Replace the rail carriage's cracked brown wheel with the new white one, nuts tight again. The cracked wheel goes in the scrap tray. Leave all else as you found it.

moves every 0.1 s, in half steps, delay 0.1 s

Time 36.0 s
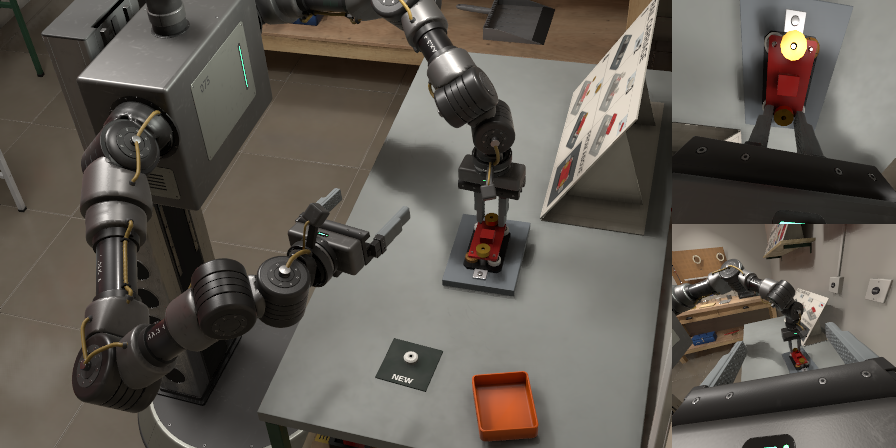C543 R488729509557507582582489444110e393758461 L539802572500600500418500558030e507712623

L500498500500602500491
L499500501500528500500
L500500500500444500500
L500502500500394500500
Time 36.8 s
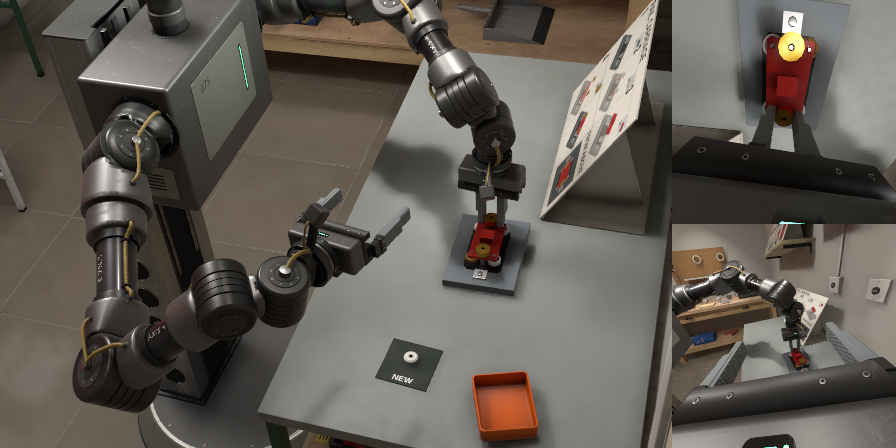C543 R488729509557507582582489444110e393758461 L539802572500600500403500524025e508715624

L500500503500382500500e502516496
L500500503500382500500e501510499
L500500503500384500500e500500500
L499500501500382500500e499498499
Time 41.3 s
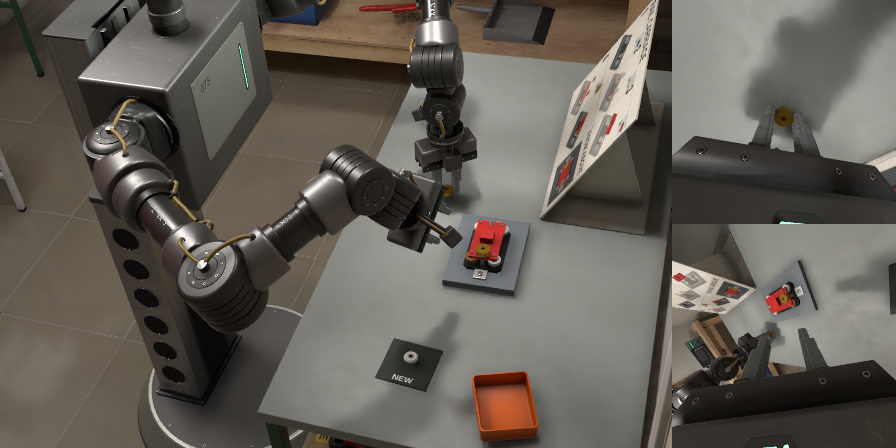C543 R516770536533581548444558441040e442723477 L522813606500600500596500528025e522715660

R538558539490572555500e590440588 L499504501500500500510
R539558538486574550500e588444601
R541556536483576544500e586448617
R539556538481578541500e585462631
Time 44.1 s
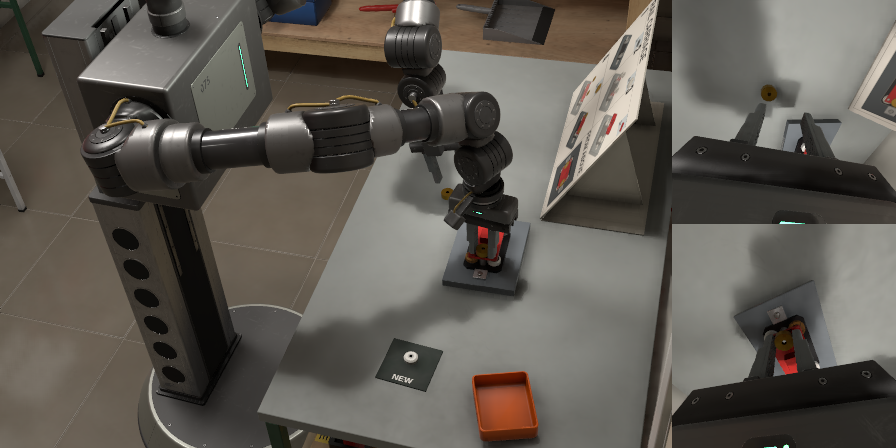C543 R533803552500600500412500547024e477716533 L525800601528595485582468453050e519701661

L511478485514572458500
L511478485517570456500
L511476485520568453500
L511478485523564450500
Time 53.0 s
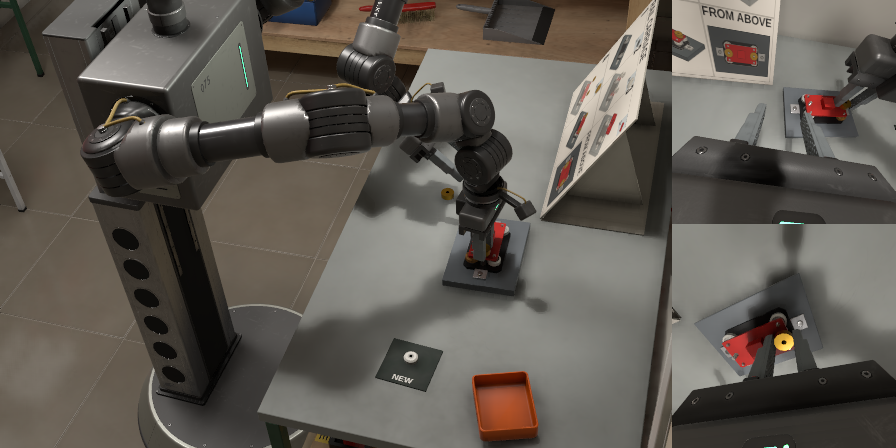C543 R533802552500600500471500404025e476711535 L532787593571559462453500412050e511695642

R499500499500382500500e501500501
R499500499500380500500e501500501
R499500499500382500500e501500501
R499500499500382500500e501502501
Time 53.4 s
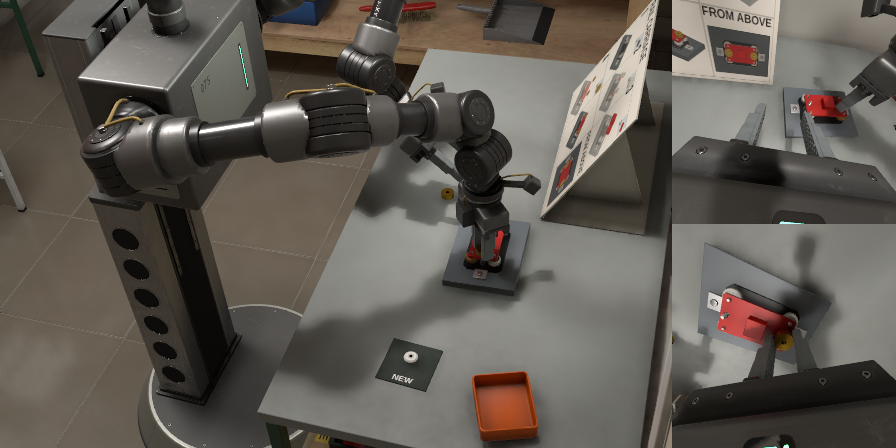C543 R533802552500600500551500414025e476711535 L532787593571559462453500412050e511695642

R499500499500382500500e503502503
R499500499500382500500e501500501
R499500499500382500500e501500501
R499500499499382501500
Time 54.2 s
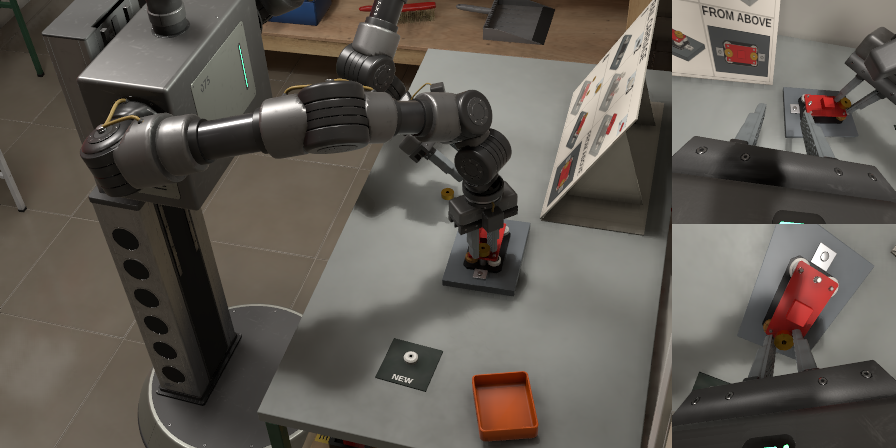C543 R533802552500600500585500553025e475708536 L532787593571559462453500412050e511695642

hold
hold
R499500499499546501510
R499500499499592501505
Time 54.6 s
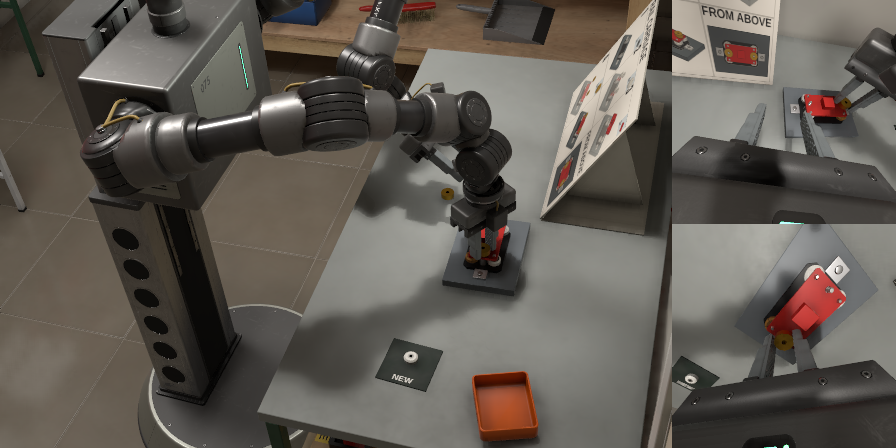C543 R533802552500600501583500556025e476708536 L532787593571559462453500412050e511695642

R499500499500616500500
R500500500499618499500
R501500501497616500500
R500500503499616501500
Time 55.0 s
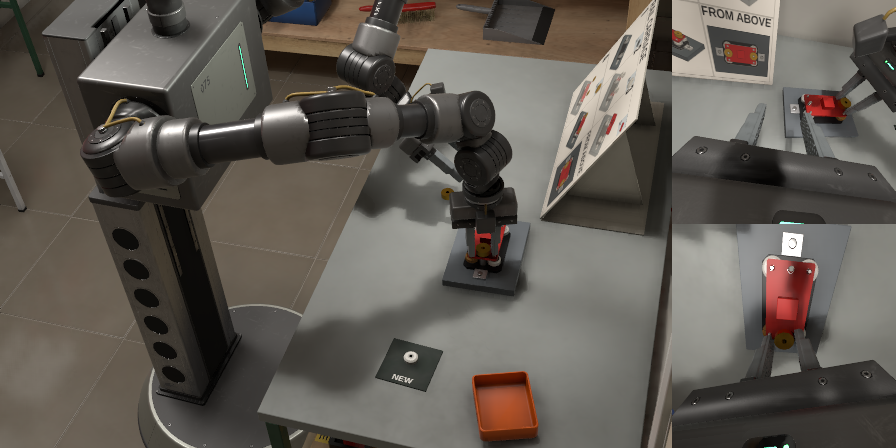C543 R533802552500600500598500481030e476713534 L532787593571559462452500412050e511695642

R499500501500618500500
R499500499500618500500e500516492
R499500499500618500500e500506497
R501498501499618499500e501498504
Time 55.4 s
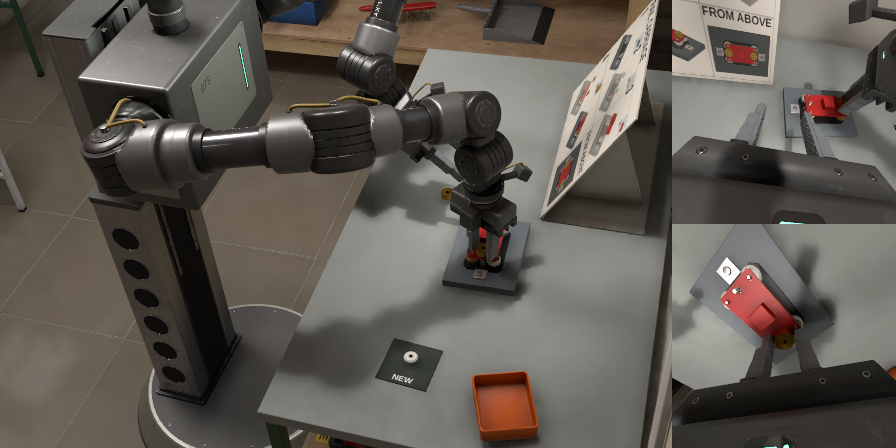C543 R533802552499600500553500415030e477717533 L532787593571559462453500412050e511695642

R501498501499616499500e501496504
R500500503500616500500e500500500
R500500500500618500500e500500500
R499500499500618500500e500498500
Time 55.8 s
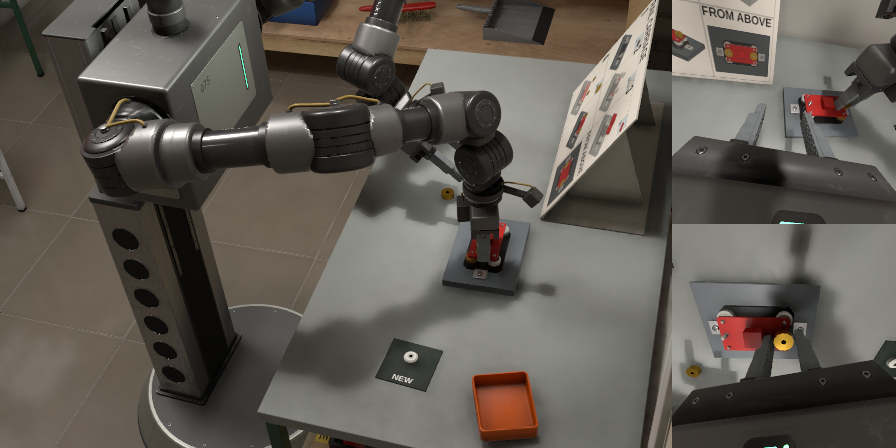C543 R533802553500600500474500403030e477717533 L532787593571559462453500412050e511695642

R500500500500618500500e499498499
R500500500500618500500e500500500
R500498500500618500500
R500500500499618501500e500504500
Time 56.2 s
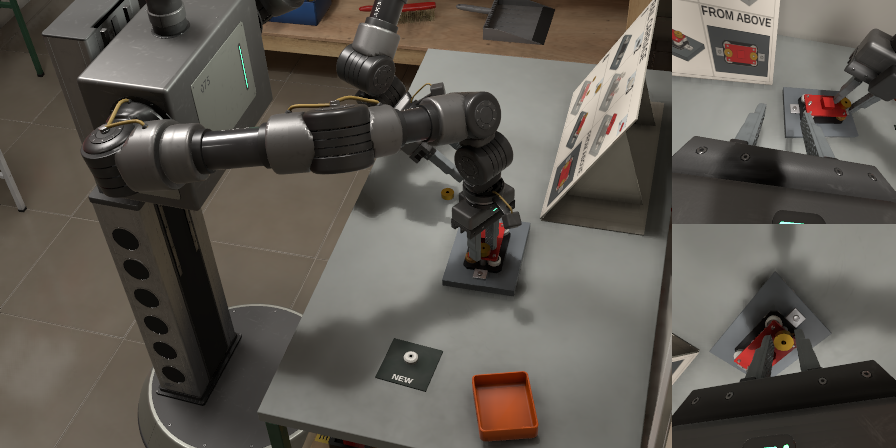C543 R533802552500600500412500453030e477717533 L532787593571559462453500412050e511695642

R500500500500618500500e501496504
R499500501499616501500e500492506
R499498501499618499500e500498500
R500500500499618499500e499502496
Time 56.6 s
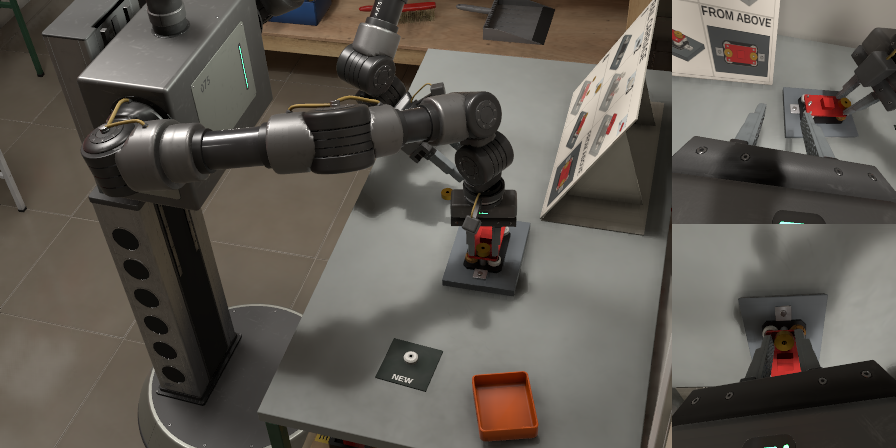C543 R533802552499600500405499533030e477716533 L532787593571559462453500412050e511695642

R499500499500618500500e500498500
R500500500500618500500e500502500
R500498500500618500500e500500500
R500500500500616500500e501504501
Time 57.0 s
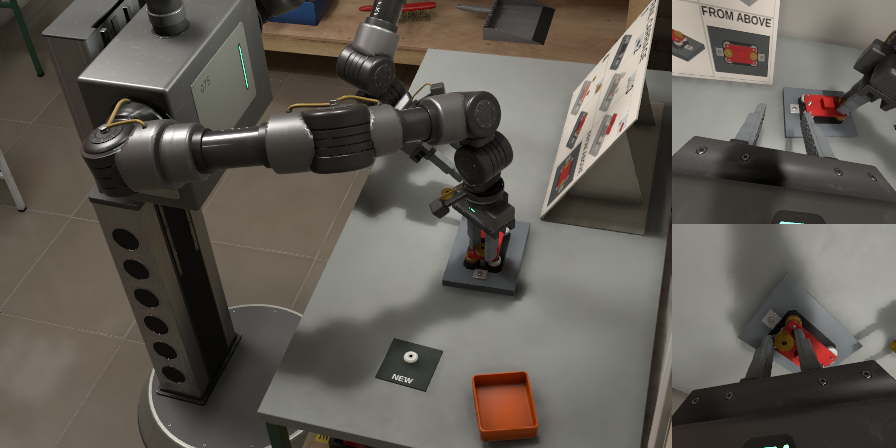C543 R533802552500600500460500591030e477717533 L532787593571559462453500412050e511695642

R500500500500618500500e500502500
R499500501500602500491
R497500500500528500500e499494499
R500500500500444500500
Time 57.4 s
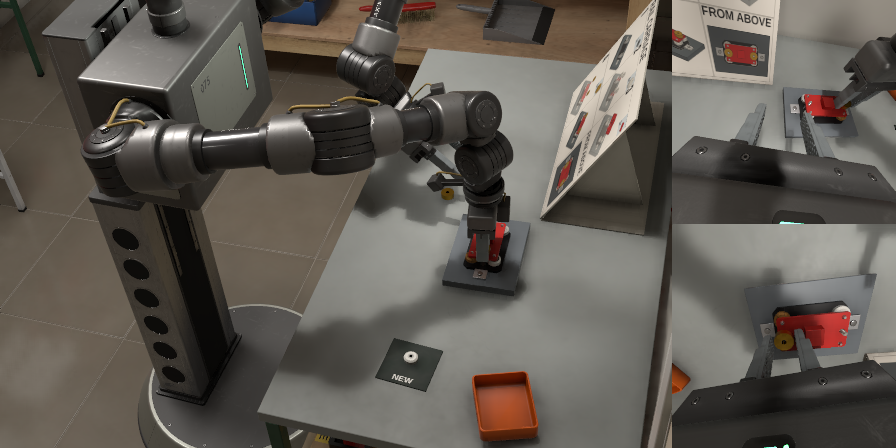C543 R533802552500600500531500595029e477717533 L532787593571559462453500412050e511695642

R500500500500392500500
R500500500500380500500
R500500500500382500500
R500500500500382500500
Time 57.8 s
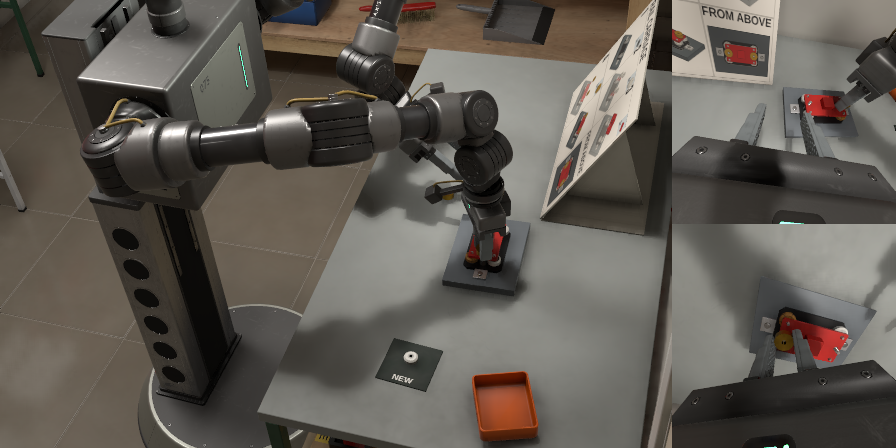C543 R533802552500600500462500592025e476712534 L532787593571559462453500412050e511695642

R500500500500384500500e498488504
R500500500500382500500e499494501
R500500500500382500500e501502501
R500500500500382500500e500500500
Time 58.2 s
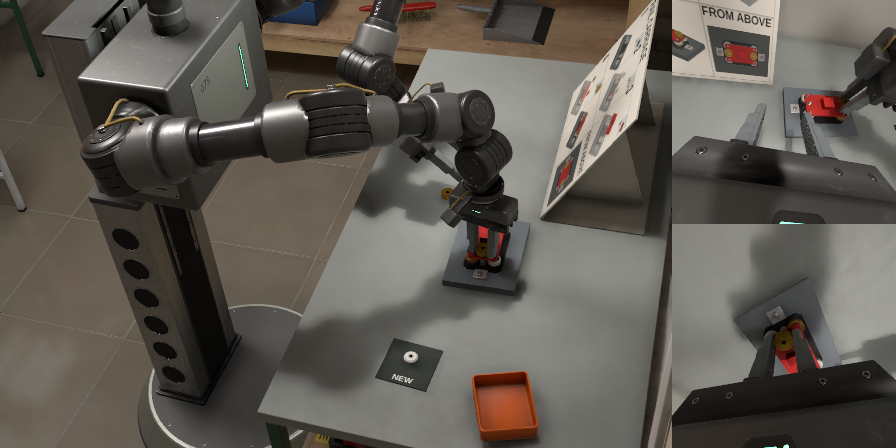C543 R533802552500600500406500535025e476711535 L532787593571559462453500412050e511695642

R500500500500384500500e501502501
R500500500500382500500e500500500
R500500500500382500500e501502501
R500500500500380500500e501502501
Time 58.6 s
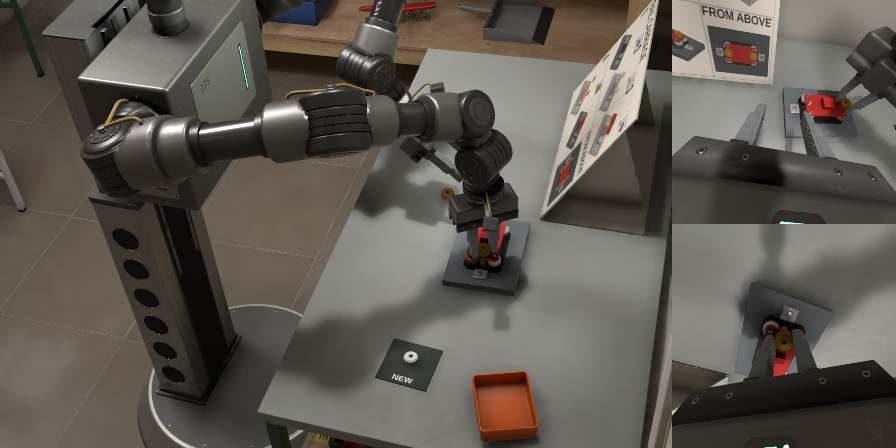C543 R533802552500600500410500456025e476711535 L532787593571559462453500412050e511695642

R499500501500382500500e500500500
R497500500500382500500e501502499
R497500500500382500500
R497500500501382501500e500496503
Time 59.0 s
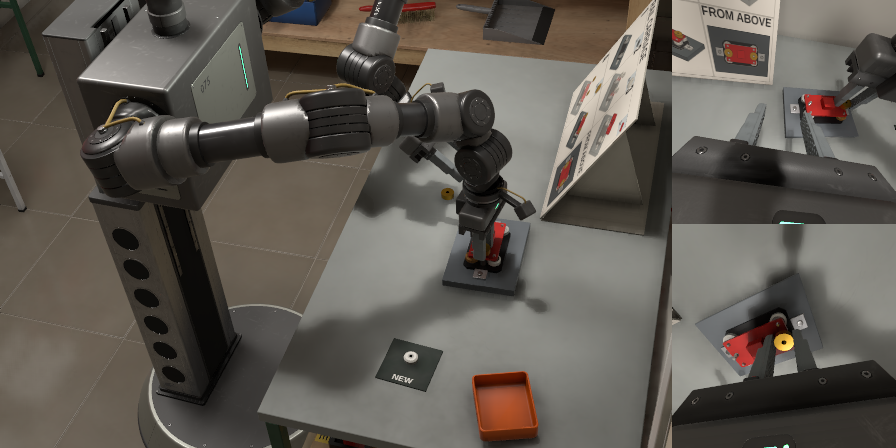C543 R533802552500600500471500404025e476710534 L532787593571559462453500412050e511695642

R499500499501382501500e501500504
R499500499500382500500e501506499
R499500499500382500500e501504499
R499500499500382500500e500504497
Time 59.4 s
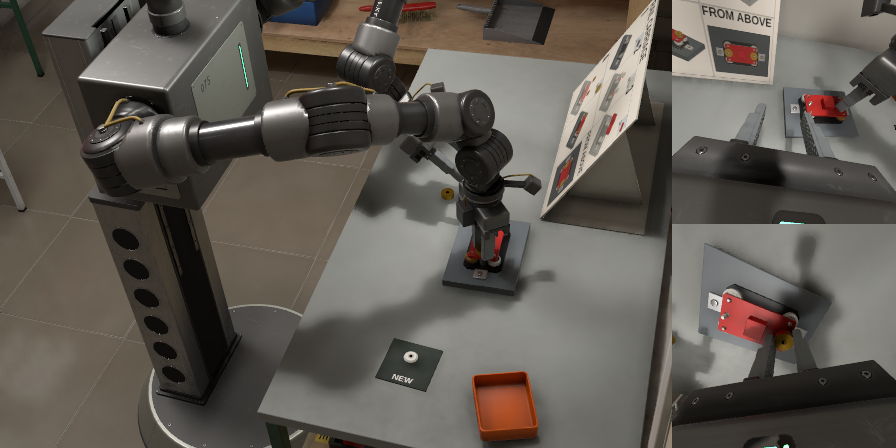C543 R533802552500600500550500413025e476711535 L532787593571559462453500412050e511695642

R499500499500382500500e501500501
R499500499500382500500e500500500
R499500499500382500500e500496503
R499500499500382500500
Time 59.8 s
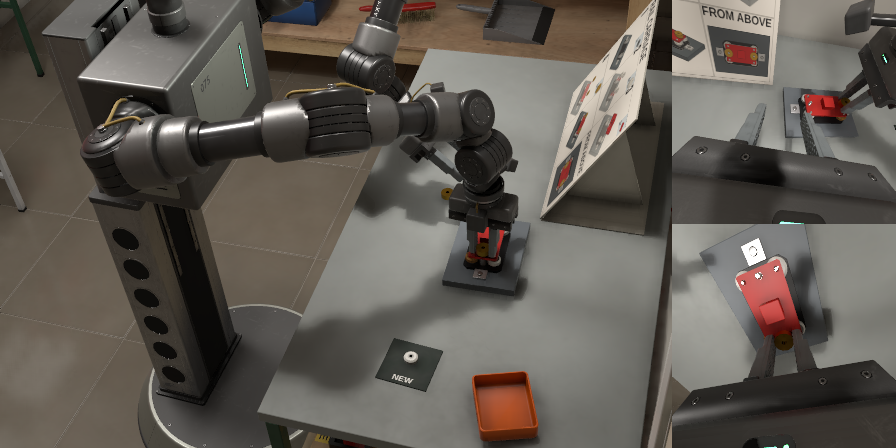C543 R533802552500600500598500478025e476710535 L532787593571559462453500412050e511695642

R499500499500382500500
R499500499500390500500
R499500499499428501500
R499500499499470501500
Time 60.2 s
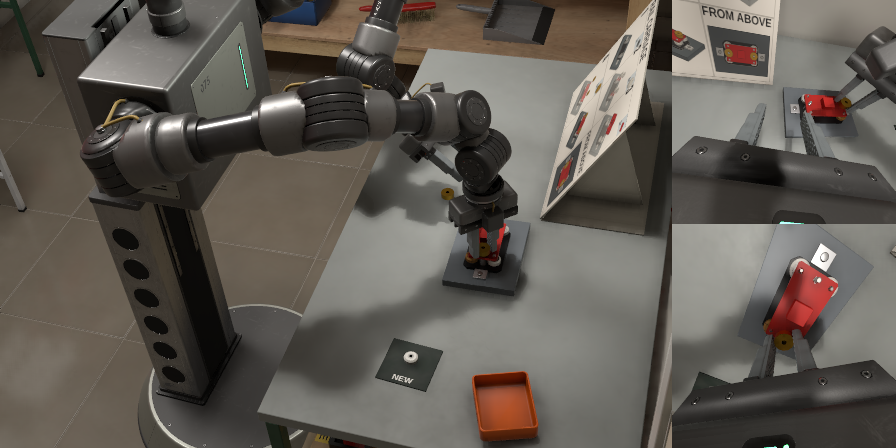C543 R533802552500600500585500553025e475706537 L532787593571559462453500412050e511695642

hold
R499500499500500500500
hold
hold
R499500499500546500510
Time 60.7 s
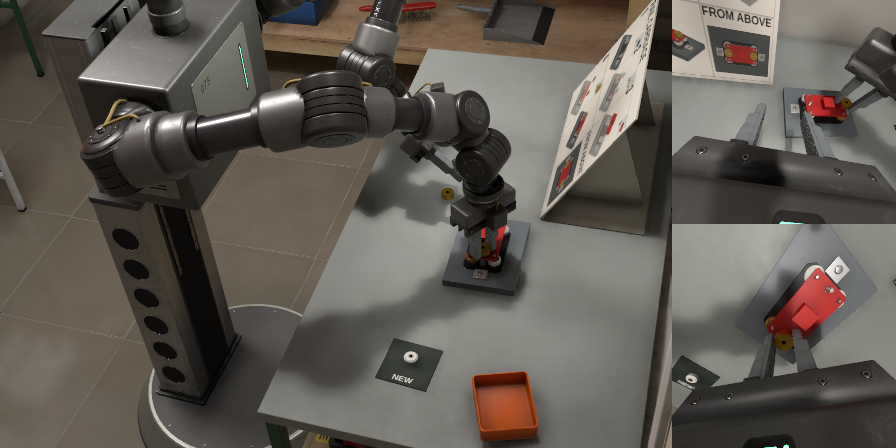C543 R533802552500600500582500558025e475706537 L532787593571559462453500412050e511695642

R499500499500592500505
R499500499500616500500
R500500500500616500500
R501500501500618500500
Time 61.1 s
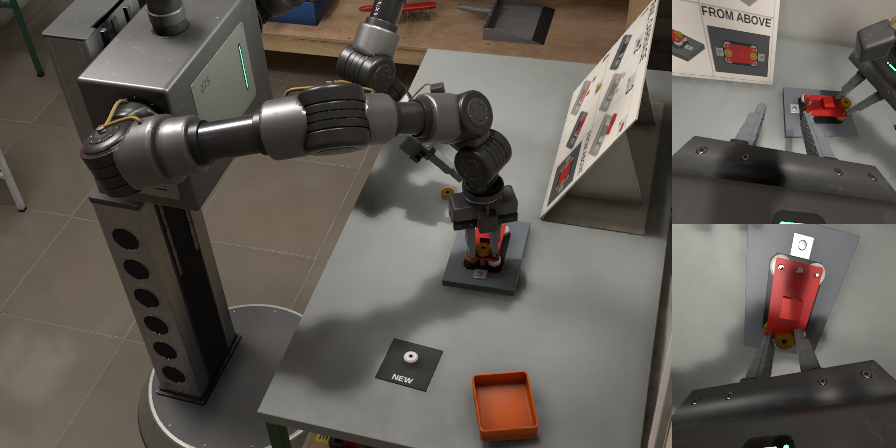C543 R533802552500600500600500491030e476710534 L532787593571559462452500412050e511695642

R501500501499618501500
R500500500499616501500
R499500501500618500500
R499498499499618499500e502514493
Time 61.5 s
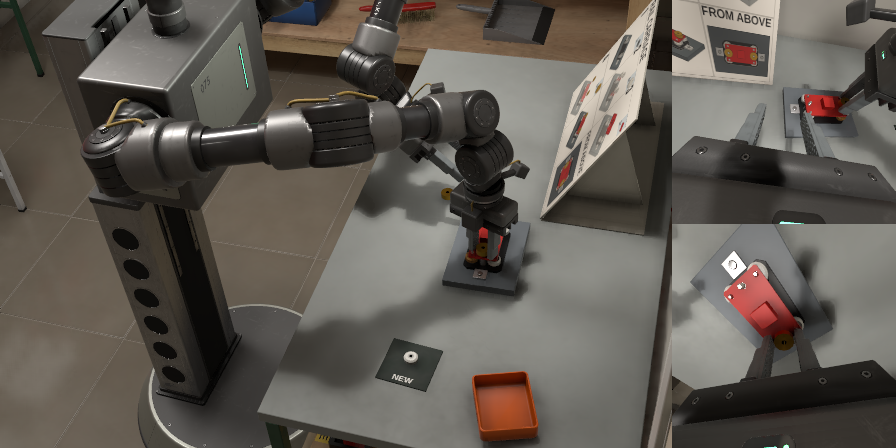C543 R533802552500600500561500421030e477716533 L532787593571559462453500412050e511695642

R500500500500616500500e500506497
R501500501500616500500e500496503
R499500501500618500500e501496504
R500498500497618500500e499494501
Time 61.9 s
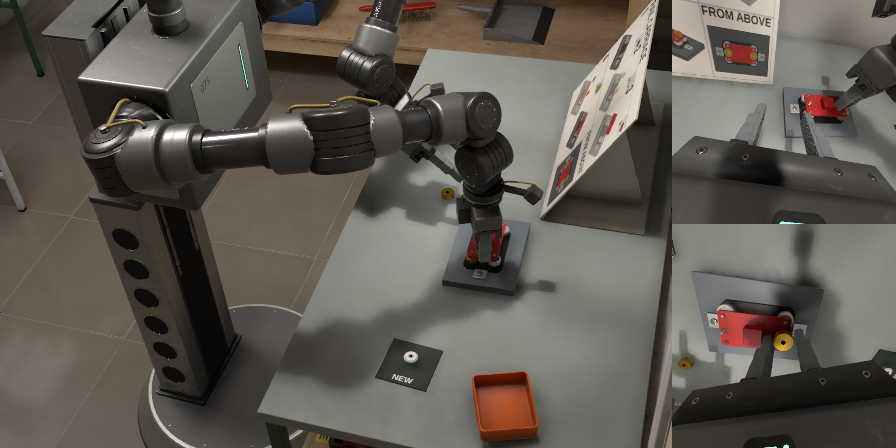C543 R533802552500600500484500401030e477716533 L532787593571559462453500412050e511695642

R500498500500618500500
R500500500500616500500e501504501
R500500500500618500500e500500500
R499500501499616501500e500498503
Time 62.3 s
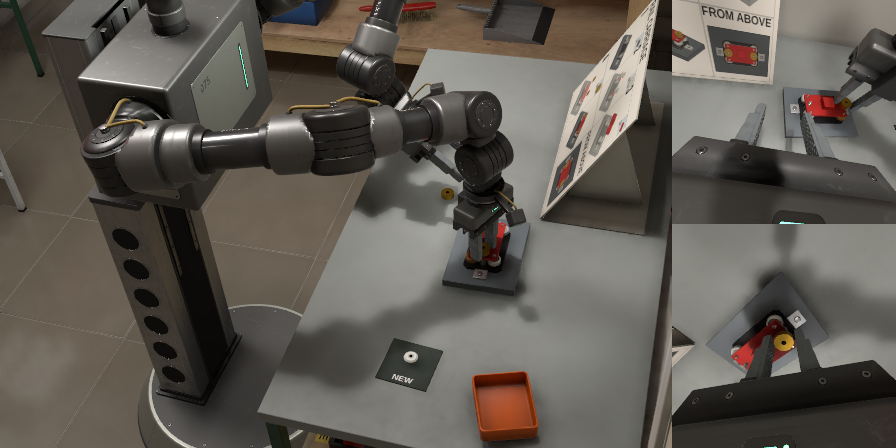C543 R533802552500600500417500444030e477717533 L532787593571559462453500412050e511695642

R499500501500618500500e500498500
R500500500500618500500e500500500
R500498500499618499500e500498500
R500500500499618499500e500498500
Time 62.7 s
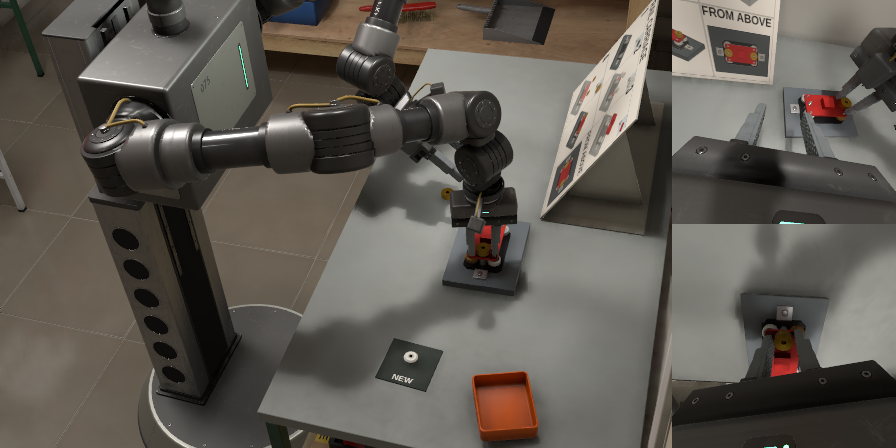C543 R533802552500600500403500523030e477716533 L532787593571559462453500412050e511695642

R500500500500616500500e500500500
R500500500500616500500e500502500
R499500501500618500500e500500500
R499500501500618500500e499498499
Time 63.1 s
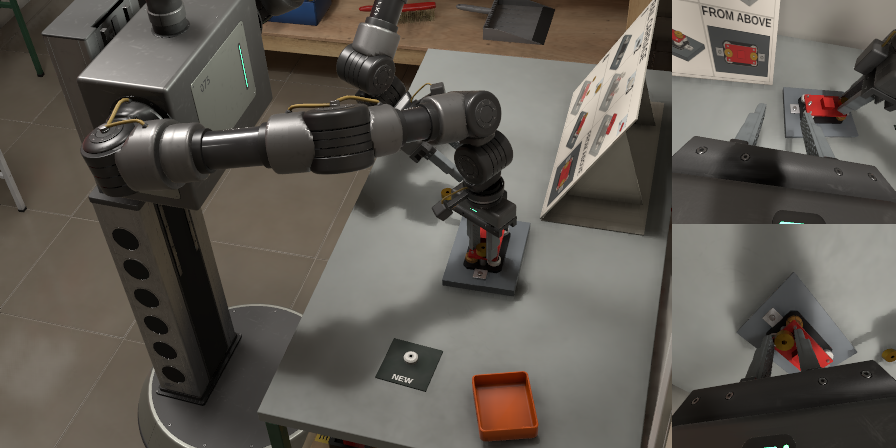C543 R533802552500600500450500587030e477716533 L532787593571559462453500412050e511695642

R500498500500618500500e499498499
R500498500500618500500
R500500500500602500491e501510499
R499502499500526500500
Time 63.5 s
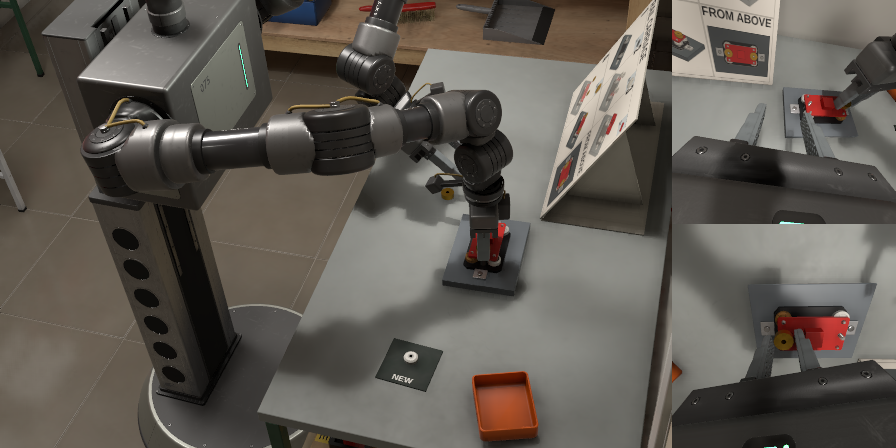C543 R533802552500600500527500596030e477718533 L532787593571559462453500412050e511695642

R499500499500442500500
R500498500500394500500
R499498499500382500500
R499498499500380500500e497468511
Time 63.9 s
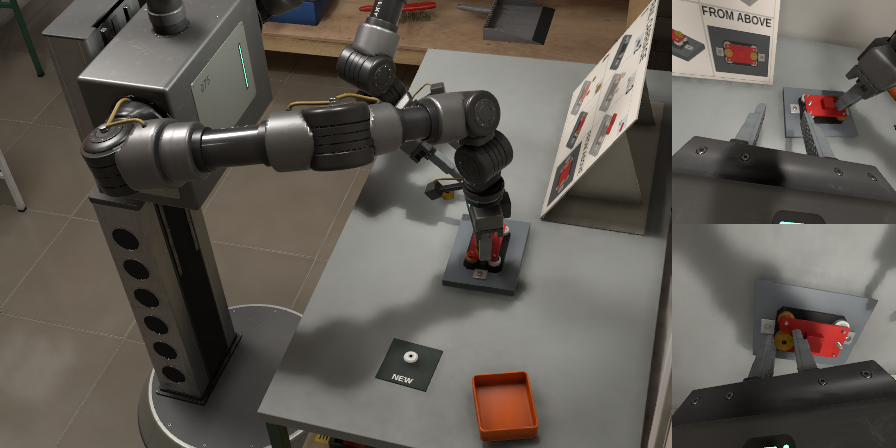C543 R533802552500600500472500596025e477714533 L532787593571559462453500412050e511695642

R499500499500382500500
R499500499500382500500e498484507
R499498499499384501500e500498503
R499498499499384501500e500500503
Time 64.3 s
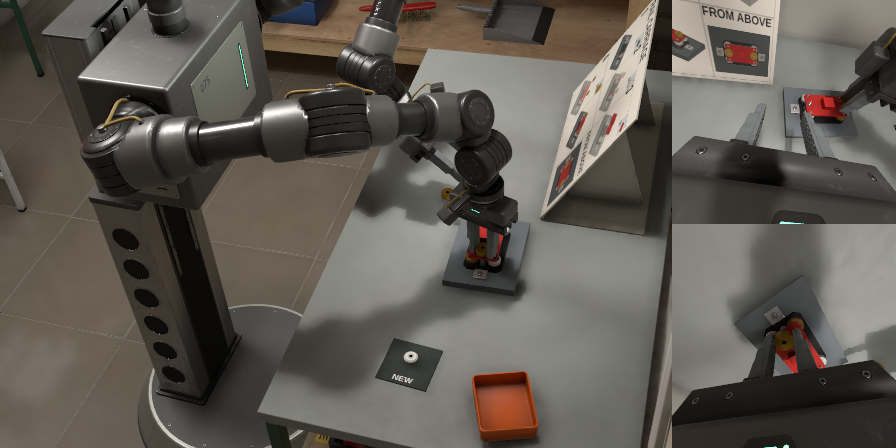C543 R533802552500600500410500545025e476711535 L532787593571559462453500412050e511695642

R499498499500382500500e501500501
R499498499500382500500e500500500
R499498499500382500500e501500501
R499498499500382500500e499498499
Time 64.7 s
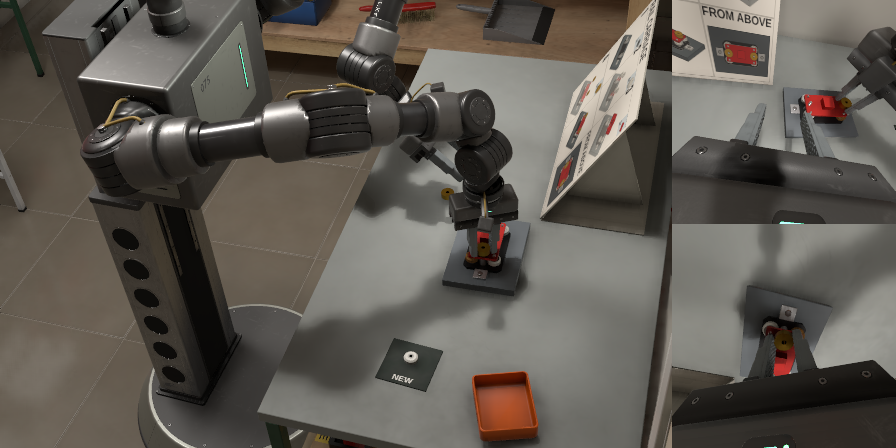C543 R533802552500600500406500465025e476711535 L532787593571559462453500412050e511695642

R499498499500382500500e501500501
R499498499500384500500e501500501
R499498499500384500500e501500501
R499498499500382500500e501500501
